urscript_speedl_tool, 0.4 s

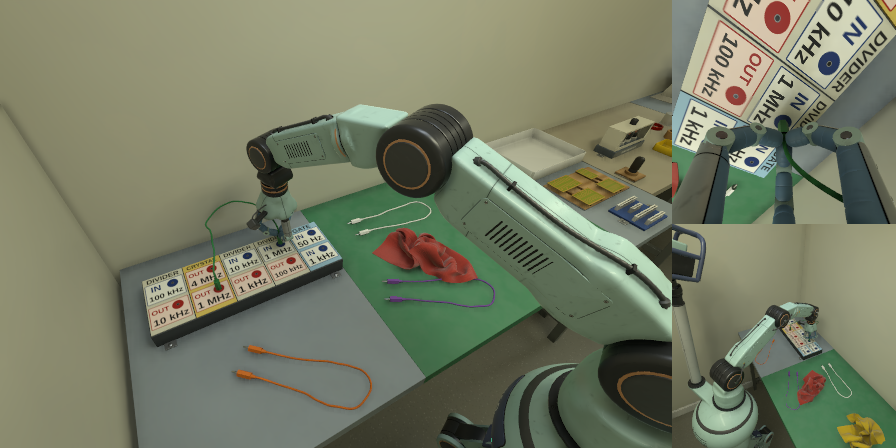R -138 597 634, -3 100 6, -56 -7 83, 3, tips 0 -10 133, 9 6 133, -6 4 133. Base. Camera 671, 1 66 75, 100 -1 0

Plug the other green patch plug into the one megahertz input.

speedl(in_tool([0.000, -0.002, 0.022, 0.00, 0.00, 0.00]), a=5)
rq_move(241)
set_thumb([0.000, 0.031, -0.027])
set_index([-0.041, -0.025, -0.042])
set_middle([0.040, -0.022, -0.042])
set_base([0.000, 0.000, 0.000])
